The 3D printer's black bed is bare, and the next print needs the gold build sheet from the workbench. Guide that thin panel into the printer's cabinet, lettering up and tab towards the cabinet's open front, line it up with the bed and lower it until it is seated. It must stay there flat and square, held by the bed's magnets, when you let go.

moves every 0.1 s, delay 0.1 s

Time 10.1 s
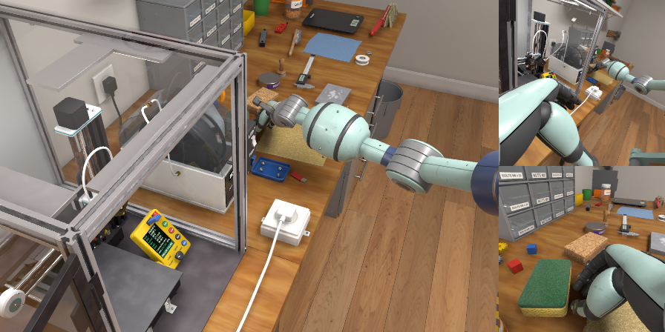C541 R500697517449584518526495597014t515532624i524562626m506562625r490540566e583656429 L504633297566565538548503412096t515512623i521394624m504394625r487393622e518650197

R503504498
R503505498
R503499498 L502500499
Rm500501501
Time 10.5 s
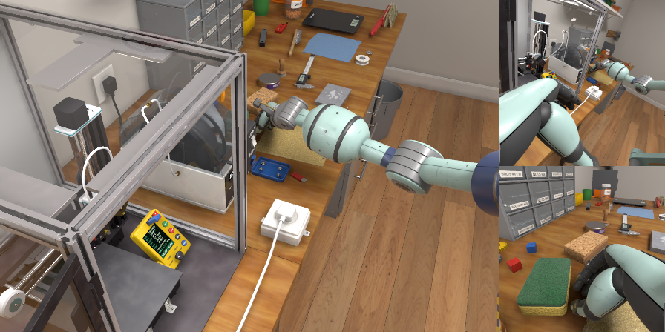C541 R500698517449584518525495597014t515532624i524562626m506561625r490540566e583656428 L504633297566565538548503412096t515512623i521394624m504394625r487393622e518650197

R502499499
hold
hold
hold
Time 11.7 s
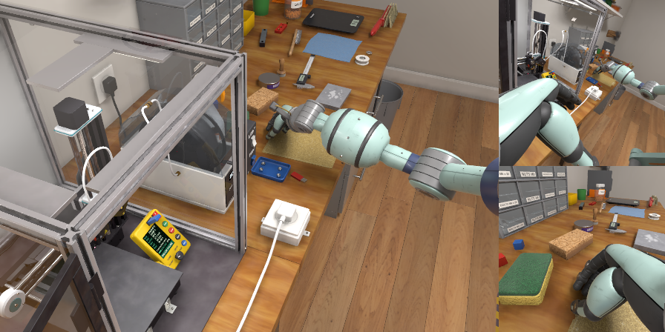C541 R512697513449584518525494597015t515532624i524562626m506562625r490540566e600662428 L504633297566565538548503412096t515512623i521394624m504394625r487393622e519651197

R521503493
R515503495
R509503497
hold
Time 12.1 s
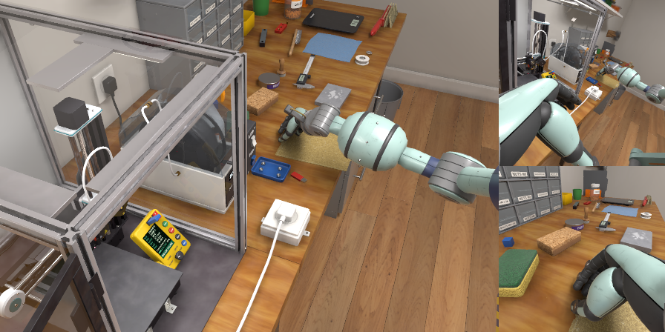C541 R519697510448584518525494597014t515532624i524562626m507561625r490540566e607663428 L504633297566565538548503412096t515512623i521394624m504394625r487393622e518651197

hold
R503502499m500501501
R503498499e488493502 L501494500e493496507
R503490499e488485502 L501487499e493489507
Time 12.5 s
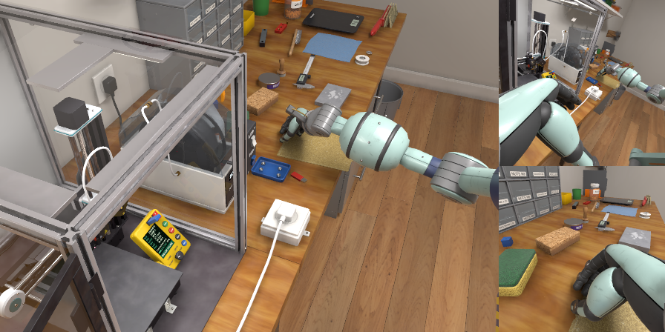C541 R519697510449584518525494597015t515532624i524562626m507562625r490540566e607662428 L504633297566565538548503412096t515512623i521394624m504394625r487393622e518650197

R503483500e487481500 L501483499e495484507
R502484499m500499499e486484499 L502485498e495487507
R502491498e486491500 L502492498e495494507
R502498499
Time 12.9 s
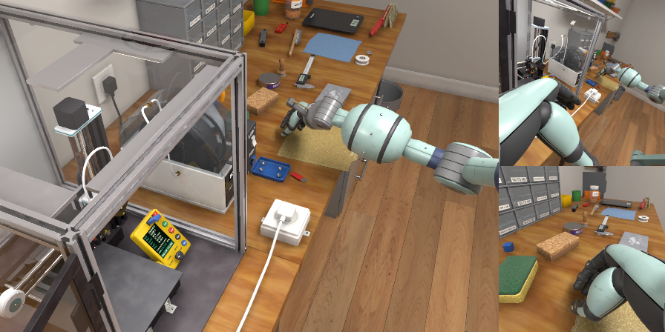C541 R519691510449584518525495597015t515532624i524562626m507562625r490540566e608656429 L504627297566565538548503412096t515512623i521394624m504394625r487393622e519644197

hold
hold
hold
R502493499501497498500t500499500i500501500m500501500
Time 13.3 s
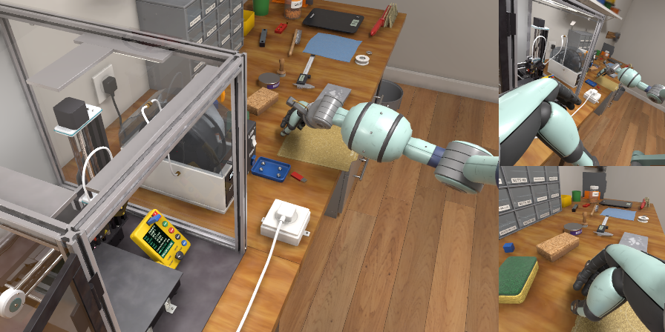C541 R519692510449584518525495597014t515532624i524562626m507561625r490540566e608656429 L504627297566565538548503412096t515512623i521394624m504394625r487393622e519644197

R502489499503493495500
R503488499507485488500
R504488498511477482500
R508488497514470477500
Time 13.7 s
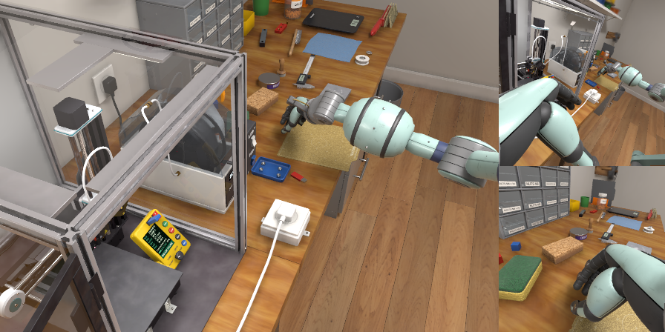C541 R520688510458589517508485599016t515531624i524562626m507562625r490540566e612651432 L504627297566565538548503412096t515512623i521394624m504394625r487393622e519644197

R514490495517465474500
R521491493518463474500e523467516
R525491491518463474500e525461515
R529492490518465475500e523458513
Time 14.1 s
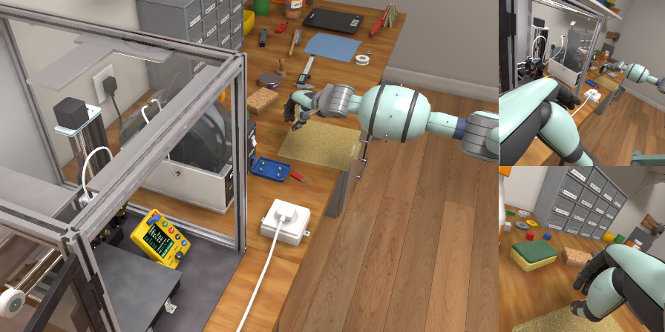C541 R526684508483595527450468580016t515531624i524562626m507562625r490540566e625634440 L504627297566565538548503412096t515512623i521394624m504394625r487393622e519644197

R531493489518468476500e520456510
R533493488519470476500
R534493487520472477500
R536495486520473478500
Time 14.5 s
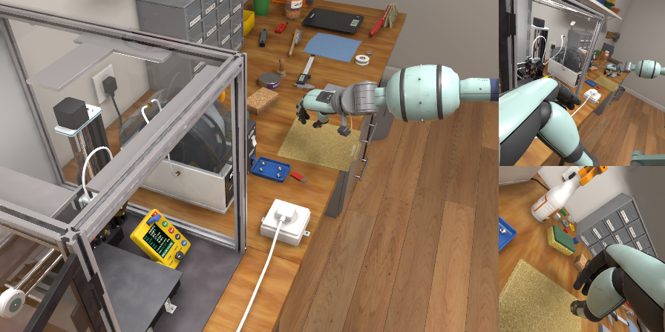C541 R538681504499587550410478536016t515531624i524562626m507562625r490540566e635609444 L504627297566565538548503412096t515512623i521394624m504394625r487393622e518644197

R537497486521475478500
R538499486521476479500
R538502485521476480500
R539506485521475481500 L502499499
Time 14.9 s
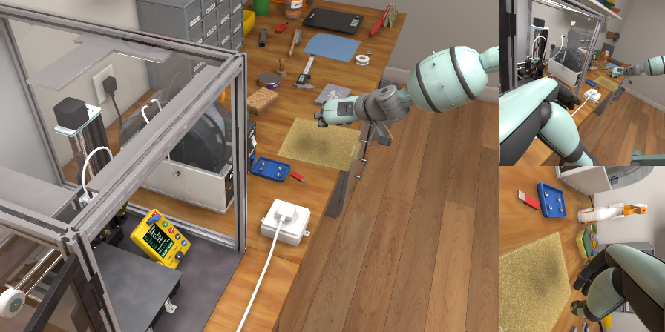C541 R552680500500567575400504496016t515531624i524562626m507562625r490540566e636590443 L504627297566565538548503412096t515512623i521394624m504394625r487393622e518644197

R539508486521474481500
R538509487522472481500e507499497
R535509489523471481500e509502497
R532510490523470482500
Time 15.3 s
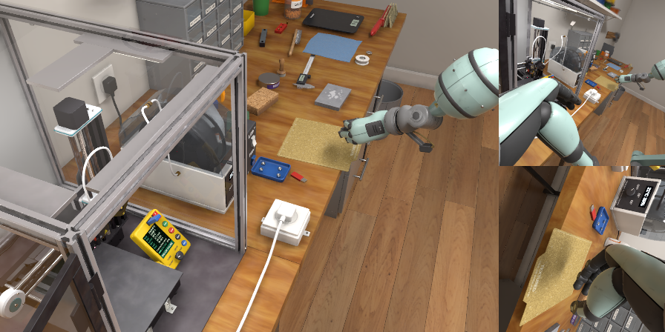C541 R567683495481541589414537465016t515531624i524562626m507562625r490540566e641585440 L504627297566565538548503412096t515512623i521394624m504394625r487393622e518644197

R529513493525467482500
R525517495528464481500
R517521499532463480500
R509524502534463481500
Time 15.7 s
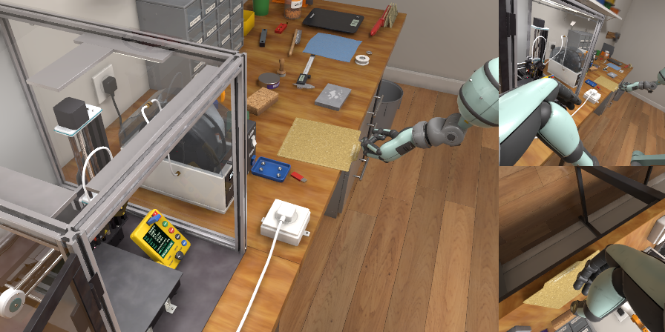C541 R577688493444516581452574452016t515531624i524562626m507562625r490540566e641588441 L504627297566565538548503412096t515512623i521394624m504394625r487393622e519644197

R503525504535465483500
R500523505535467484500
R499519504529474487500
R499514502522482490500
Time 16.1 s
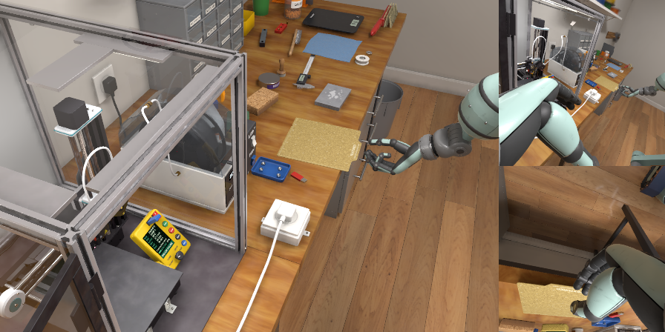C541 R576698494411500546492598484016t515531624i524562626m507562625r490540566e639601443 L504627297566565538548503412096t515512623i521394624m504394625r487393622e519644197

R499509500514489494500
R500505500
R501502499501499500500
R501500499
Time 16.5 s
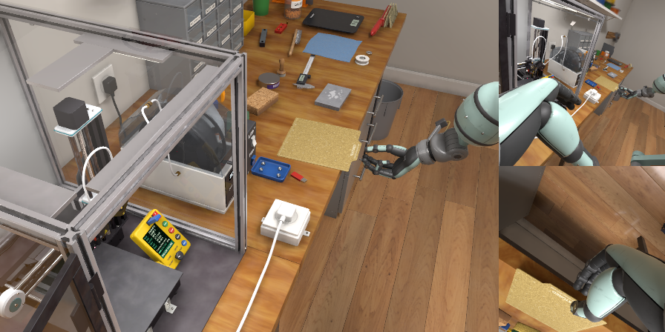C541 R576701495406500533500600500016t515531624i524562626m507562625r490540566e639605443 L504627297566565538548503412096t515512623i521394624m504394625r487393622e519644197

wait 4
R501499498
hold
R501499498
hold
hold
R499500503500501500500
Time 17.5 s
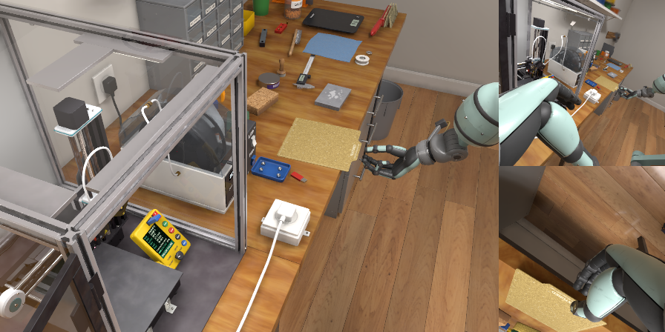C541 R576701494406500533500600500016t515531624i524562626m507562625r490540566e639605443 L504627297566565538548503412096t515512623i521394624m504394625r487393622e519644197

R496501507
R492502509
R490502508
R490500506
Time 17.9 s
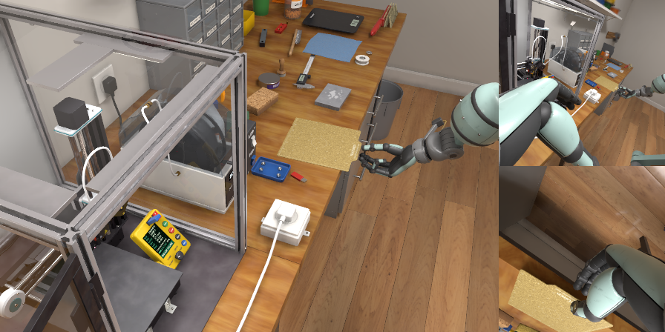C541 R573702498406500534500600500016t515531624i524562626m507562625r490540566e638608443 L504627297566565538548503412096t515512623i521394624m504394625r487393622e519644197

R493499503
R497499499
hold
R501499498
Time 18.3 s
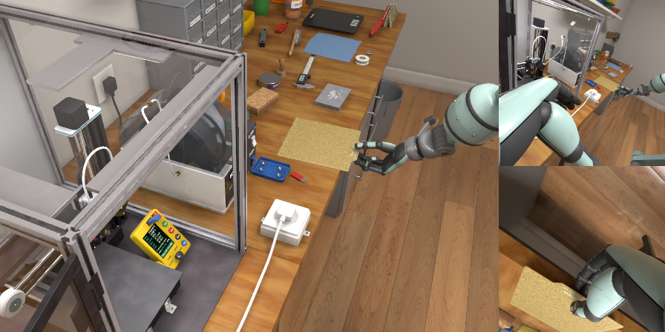C541 R570702500406500534500600500016t515531624i524562626m507562625r490540566e638609443 L504627297566565538548503412096t515512623i521394624m504394625r487393622e519644197

hold
Rt500502500i500498500m500499500
Rt500505500i500494500m500495500
R502499497
Rt500504500i500494500m500495500
Rt500504500i500494500m500495500
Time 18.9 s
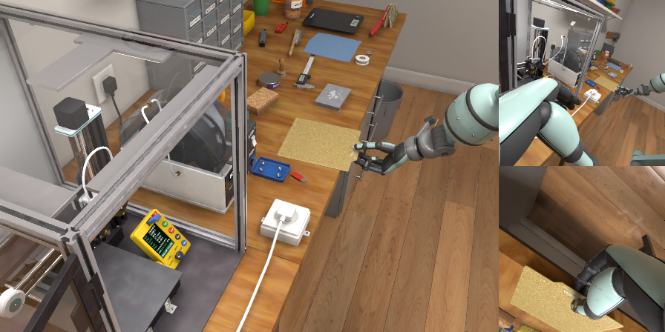C541 R570702499406500534500600500007t515535624i524557626m507558625r490540566e638609443 L504627297566565538548503412096t515512623i521394624m504394625r487393622e519644197

R502500498t500504500i500494500m500495500
Rt500504500m500495500
Rt500504500i500498499
R501499498t501509497i498493498m499496498r500500499
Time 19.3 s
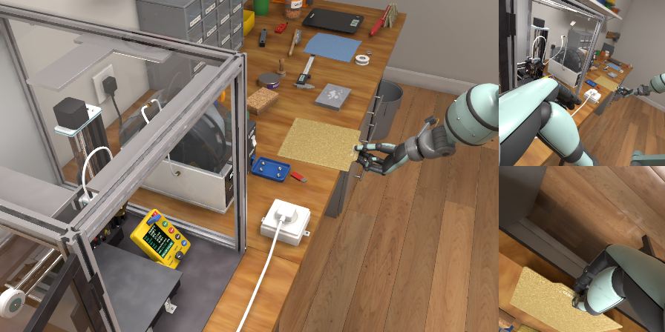C541 R570702499406500534500600500000t515539625i524552626m507553626r490540566e638609443 L504627297566565538548503412096t515512623i521394624m504394625r487393622e519644197

Rt503527487i496485493m498488492r500500497
Rt506541474i493477488m498481487
Rt507543470i492476486m499479485r500500497
Rt507543471i491476487m500480487r500500497
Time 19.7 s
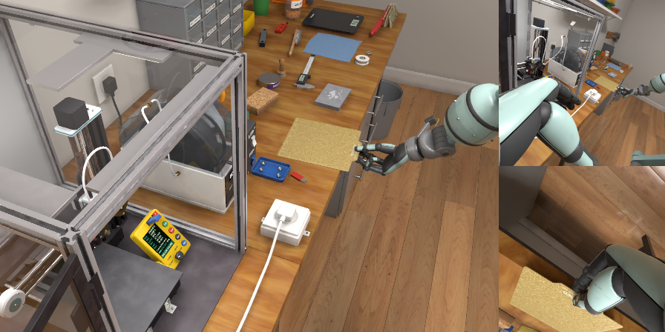C541 R570702499406500534500600500000t515541624i525551626m505551624r490540563e638609443 L504627297566565538548503412096t515512623i521394624m504394625r487393622e519644197

hold
Rr500500497
Ri492475486
R501499498r500501497
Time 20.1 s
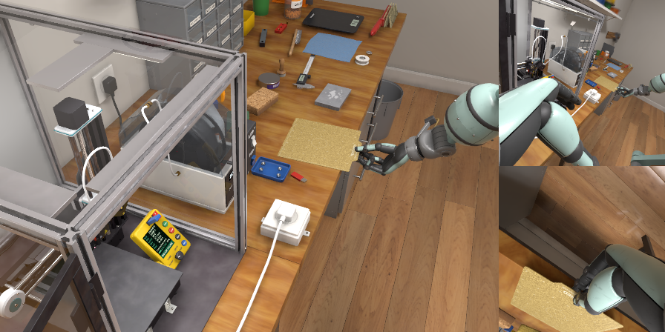C541 R570702499406500534500600500000t515542623i524551626m506551624r490540560e638609443 L504627297566565538548503412096t515512623i521394624m504394625r487393622e519644197

R502497498501500502500
R502495498502500504500
R503491495503500507500r500501498
R503487490503500509500
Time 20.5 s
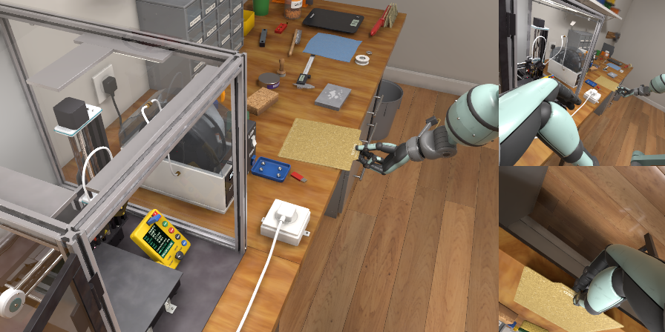C541 R571700499406494534495600502000t515541624i524551626m506551624r490542557e638609443 L504627297566565538548503412096t515512623i521394624m504394625r487393622e519644197

R504482482504501509500
R504479474504501509500
R504478466503501507500
R504478460502502506500
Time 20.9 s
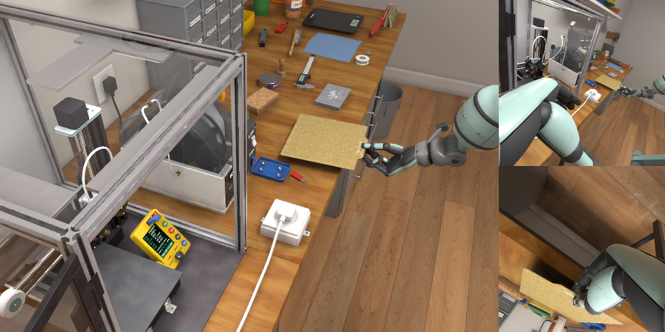C541 R572692488408482535483598506000t515541624i524550626m506551624r490542556e639601443 L504627297566565538548503412096t515512623i521394624m504394625r487393622e519644197

R504480461502502505500
R503483466502501504500
R502488476
R502492484501500502500
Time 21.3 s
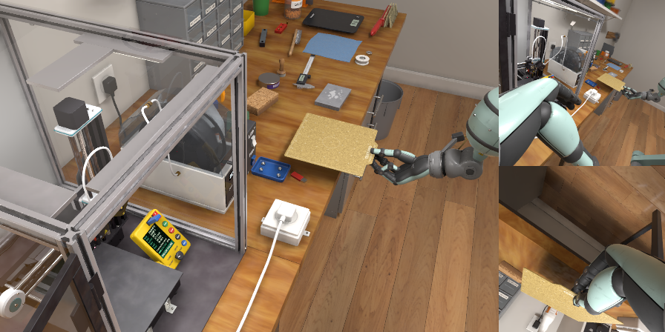C541 R573685474410477537479597508000t515541624i524550626m506551624r490542556e640594442 L504627297566565538548503412096t515512623i521394624m504394625r487393622e519644197

R502496492
hold
hold
hold
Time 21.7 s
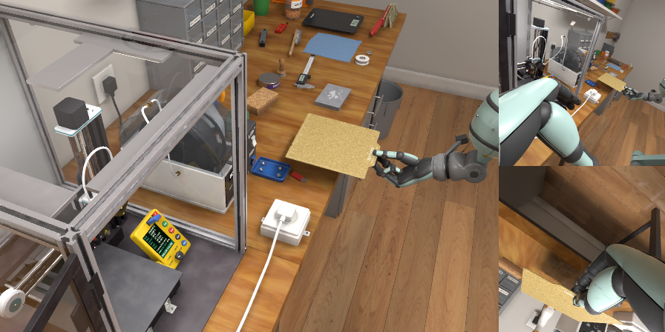C541 R573684472410477537478597509000t515541624i524550626m506551624r490542556e640593442 L504627297566565538548503412096t515512623i521394624m504394625r487393622e519644197

hold
R500497493501498502500
R499495485501497502500
R499493475501495502500
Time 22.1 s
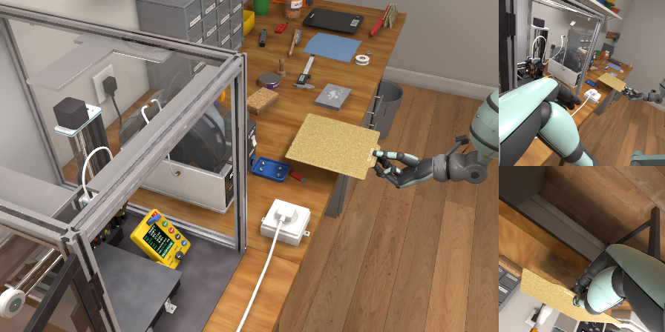C541 R573683469409475534477597509000t515541624i524550626m506551624r490542556e640593442 L504627297566565538548503412096t515512623i521394624m504394625r487393622e519644197

R498491465501492503500
R496488456501490504500
R495487450501489504500
R496486447501488504500
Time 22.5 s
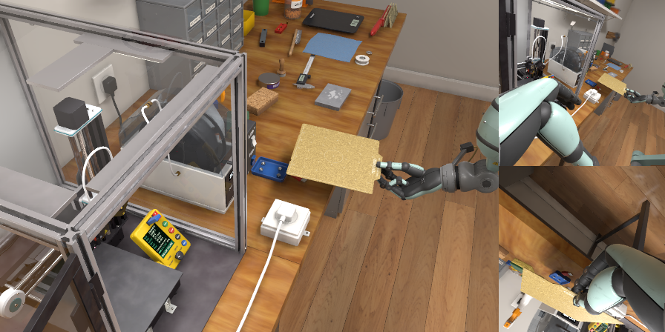C541 R571679451406472522472596506000t515541624i524550626m506551624r490542556e640591442 L504627297566565538548503412096t515512623i521394624m504394625r487393622e519644197

R495486447501488504500
R493489447501489504500
R491493448501490504500
R488498448501492503500
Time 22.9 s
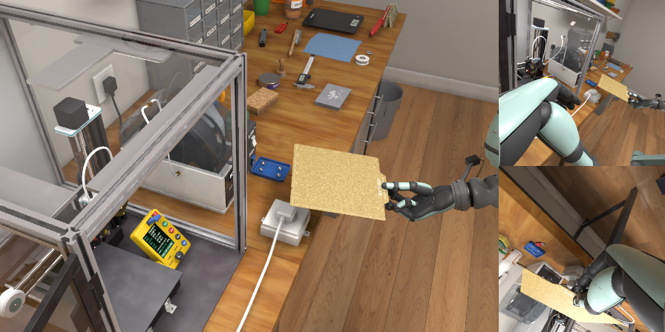C541 R568675427406467506467595502000t515541624i524550626m506551624r490542556e640592442 L504627297566565538548503412096t515512623i521394624m504394625r487393622e519644197

R484503450501495502500
R480507450
R478511450500499502500
R478513450
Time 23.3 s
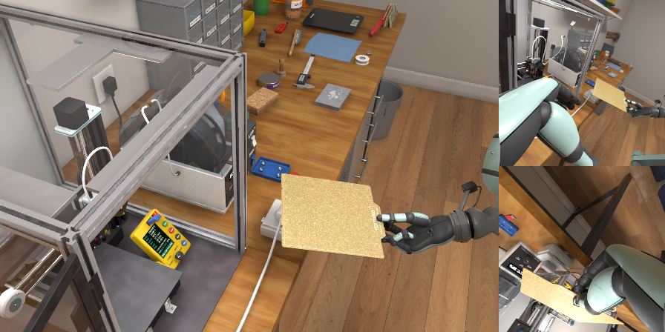C541 R560678405406465502465594501000t515541624i524550626m506551624r490542556e641609442 L504627297566565538548503412096t515512623i521394624m504394625r487393622e519644197

R478513450
R477512451
R476511451e488561483
R473509454501500500500e482559481
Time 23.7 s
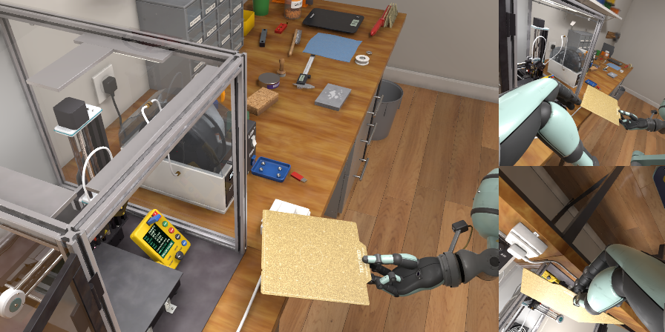C541 R550684383407464502464593500000t515541624i524550626m506551624r490542556e639634436 L504627297566565538548503412096t515512623i521394624m504394625r487393622e518644197

R468507459500501499500
R463502465500501497500i492475486m498481488r500501500
R458497470500501496500
R454494474500501495500
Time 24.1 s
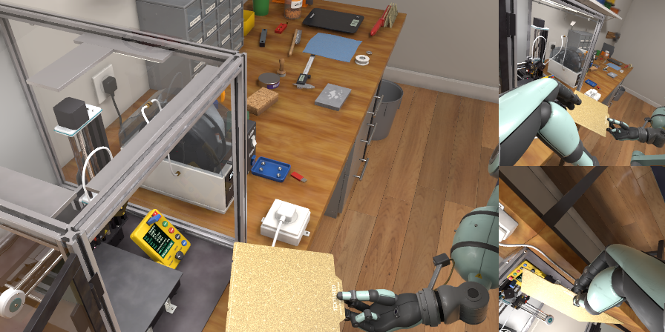C541 R534685367405468504468595501000t515541624i524550626m506551624r490543556e630656425 L504627297566565538548503412096t515512623i521394624m504394625r487393622e518644197

R451493476500502494500
R450492478500502494500e444530478
R450491479499503494500e440524478
R449489482499504494500
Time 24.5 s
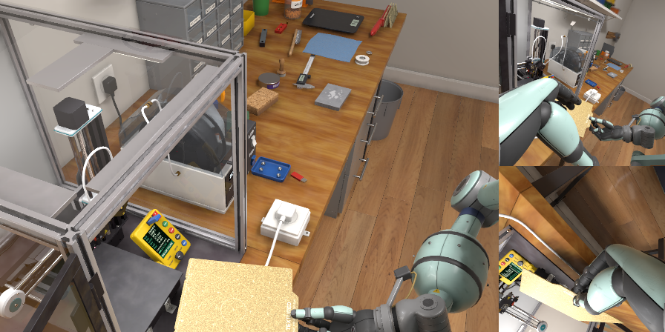C541 R512683358403476508476597502000t515541624i524550626m506551624r490543556e610670414 L504627297566565538548503412096t515512623i521394624m504394625r487393622e518644197

R449488486499507493500
R449486492499510493500
R448485496498512492500
R449485500498512493500
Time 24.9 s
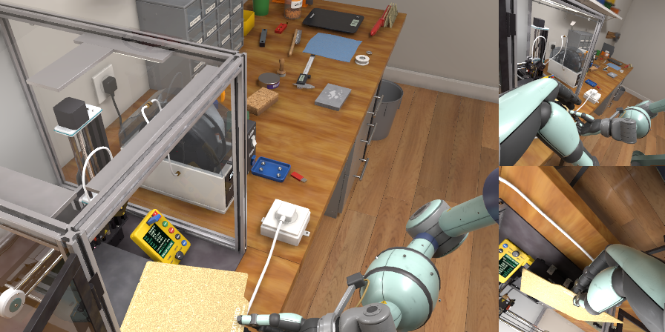C541 R489678354403487522488599502000t515541624i524550625m506551624r490543556e585675400 L504627297566565538548503412096t515512623i521394624m504394625r487393622e518644197

R452487502498511493500
R456490505499509495500
R461493507499507496500
R470496508499504498500
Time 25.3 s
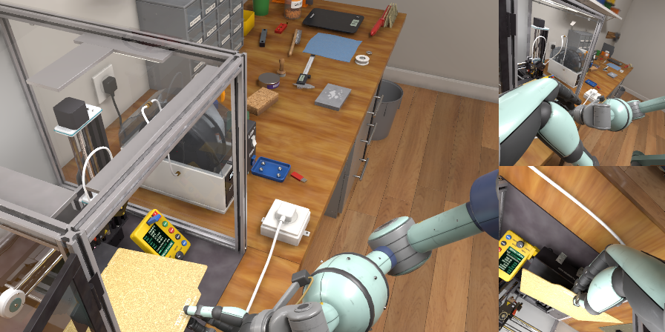C541 R469674356407497536497600501000t515541624i524550625m506551624r490543556e567672389 L504627297566565538548503412096t515512623i521394624m504394625r487393622e518644197

R477498507
R485499506500500500500
R491499504
R496499501
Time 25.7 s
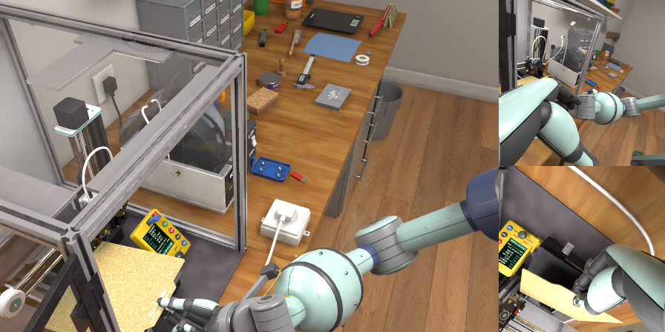C541 R461674359407498537498600501000t515541624i524550625m506551624r490543556e562669388 L504627297566565538548503412096t515512623i521394624m504394625r487393622e518644197

hold
hold
hold
hold
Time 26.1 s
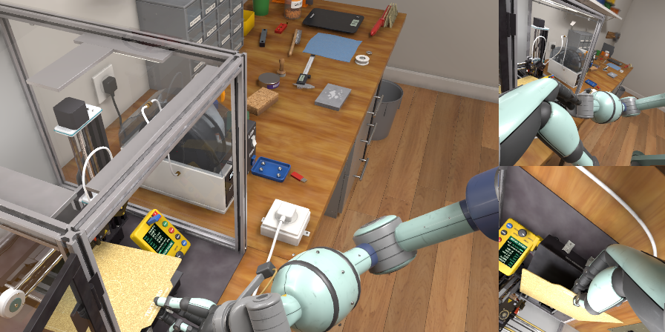C541 R460674359407498537498600501000t515541624i524550625m506551624r490543556e562669388 L504627297566565538548503412096t515512623i521394624m504394625r487393622e518644197

hold
R502499500
hold
hold
hold
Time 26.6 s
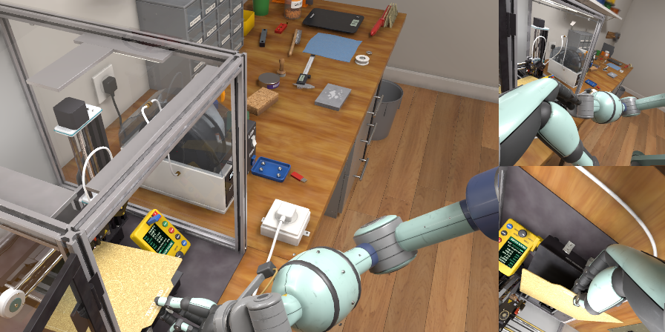C541 R461674359407498537498600501000t515541624i524550625m506551624r490543556e562669388 L504627297566565538548503412096t515512623i521394624m504394625r487393622e518644197

R501499501500501500500
R500500502499501500500
R499501504497502500500
R499502506496502500500
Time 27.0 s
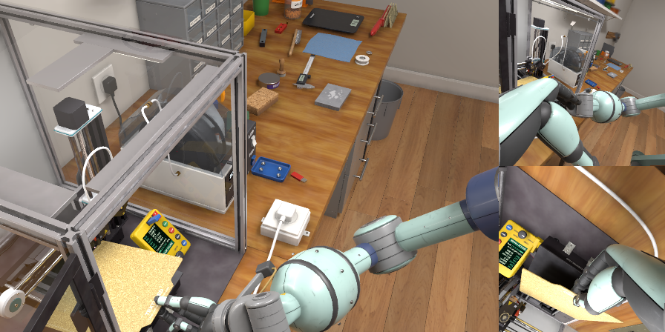C541 R460675360408500539499600498000t515541624i524550625m506551624r490543556e562669388 L504627297566565538548503412096t515512623i521394624m504394625r487393622e518644197

R499504505497502500500
R500506504498502499500
R500508502498501498500
R499509501498500497500
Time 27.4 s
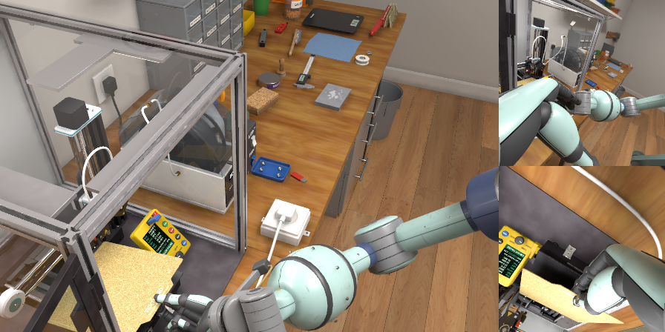C541 R459678363409504541501600494000t515541624i524550626m506551624r490543556e562669388 L504627297566565538548503412096t515512623i521394624m504394625r487393622e518644197

R499510500498500497500
R499510500499500497500
R499510501499500497500
R499509501499500497500
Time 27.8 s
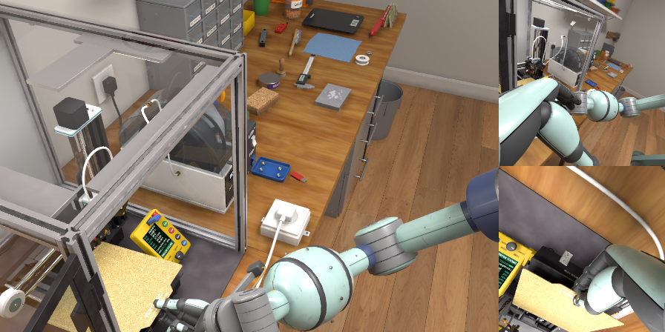C541 R458683363409509541506599491000t515541624i524550626m506551624r490543556e562669387 L504627297566565538548503412096t515512623i521394624m504394625r487393622e518644197

R500507500499500498500
R500505500
R500502500500500499500
hold
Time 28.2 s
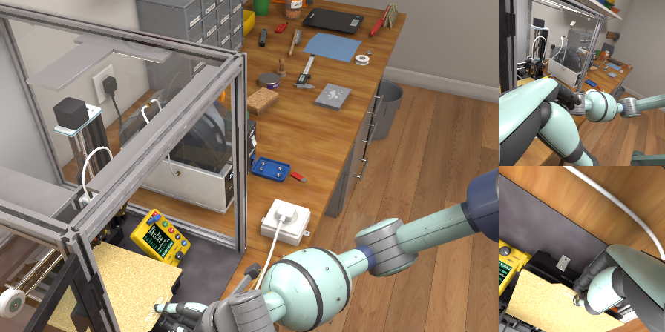C541 R458686363410512541508599490000t515542623i524550626m506551624r490543556e562669387 L504627297566565538548503412096t515512623i521394624m504394625r487393622e518644197

hold
R501501500
hold
R502503500
R502504499499500498500
R502506499499500497500
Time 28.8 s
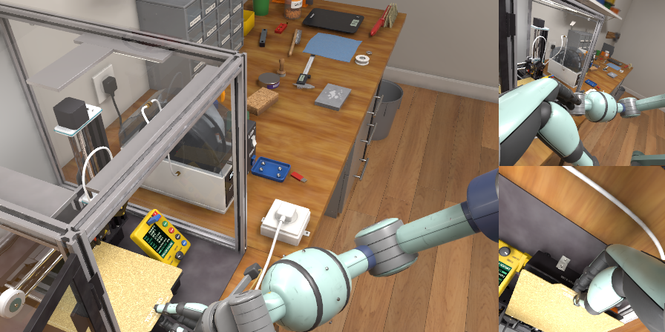C541 R458686363410513541509599490000t515541624i524549625m506551624r490543556e562669387 L504627297566565538548503412096t515512623i521394624m504394625r487393622e518644197

R501507500499500497500
R501508500499500497500t507543471m498482489
R501508500499500497500
Rt508544471i493479488
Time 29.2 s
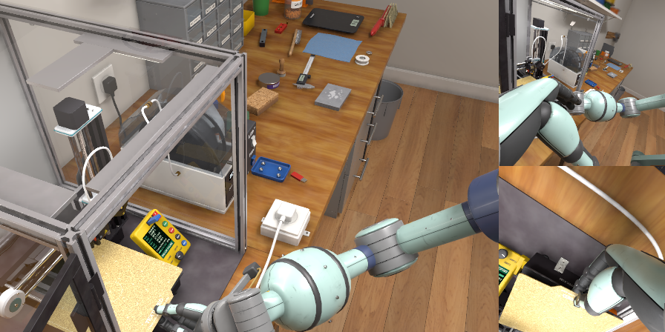C541 R459687363410515541511599488000t514540624i523547624m506550624r490543556e562669387 L505627297566565538548503412096t515512623i521394624m504394625r487393622e519644197

hold
hold
R502507500
hold
R503507500500500497500
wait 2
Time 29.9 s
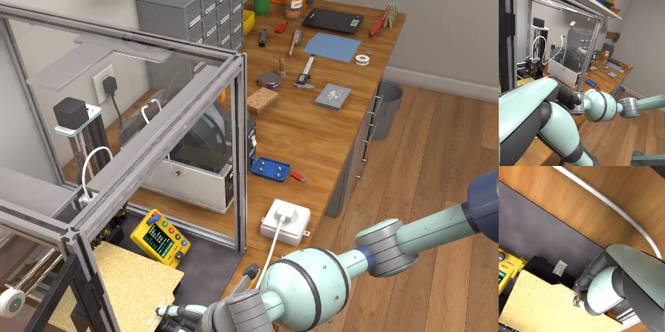C541 R459688363410517541513598488000t514540624i524549625m506550624r490543556e562669387 L504627297566565538548503412096t515512623i521394624m504394625r487393622e518644197

hold
R502501499t505535481i494482491m499487493
R502500499t501513496i498494498m500495498
R502499499t500499500i500501500m500500499
R502499499m500501500
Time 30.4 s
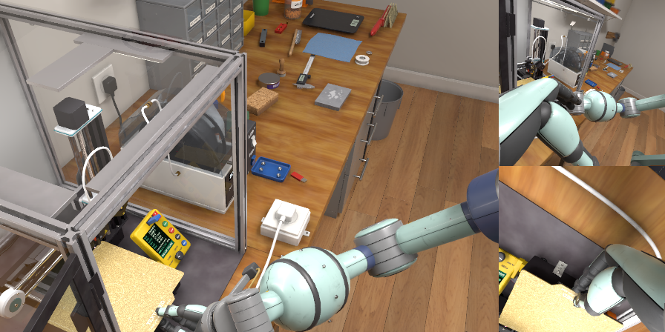C541 R459688363410517541514598488000t514539624i524550626m506550625r490543556e562669387 L504627297566565538548503412096t515512623i521394624m504394625r487393622e518644197

R503498499t500500499i500502500
R504498499t500501499i501505501m500501499
R507498498t500499500i500505500m500503500
R510497496t500495500i501510500m500507501r500499503
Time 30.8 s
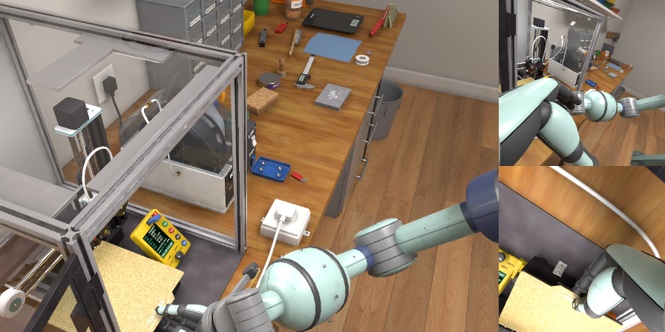C541 R460688362410518541514598488000t514537624i524550626m506552624r490543556e562670387 L504627297566565538548503412096t515512623i521394624m504394625r487393622e518644197

R513492494t501493500i501516499m500508501r500499505
R515487494t501496500r500499505
R513486494i500505499m500503500r500499505
R509488496t500501500i499498500m500502500r500499505
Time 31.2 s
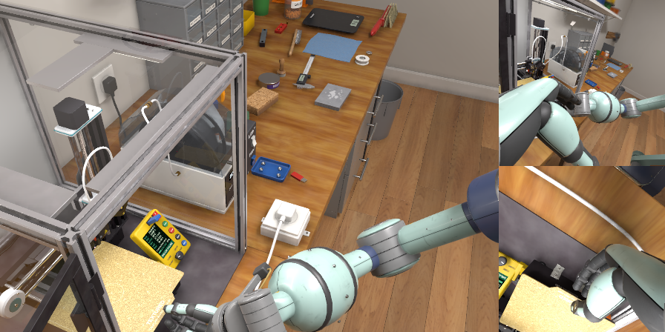C541 R465684360410517541514598488017t515531624i524565625m506560625r490542561e564670387 L504627297566565538548503412096t515512623i521394624m504394625r487393622e518644197

R505492497r500499504
hold
hold
hold
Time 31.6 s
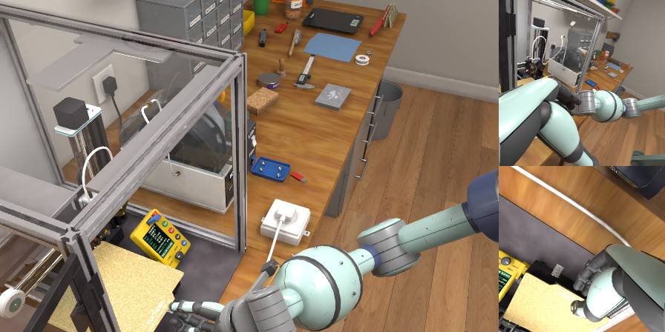C541 R467682360410518541514598488015t515532624i523562625m506562625r490541566e564670387 L504627297566565538548503412096t515512623i521394624m504394625r487393622e518644197

R501496500497502502500t500502500i500498500m500497500
R501493499493505504500t500504500i500497500m500496500e499503493
R500489499488510507500i500497500m500496500e500505488
R498485499483514510500t500504500i500497500m500496500
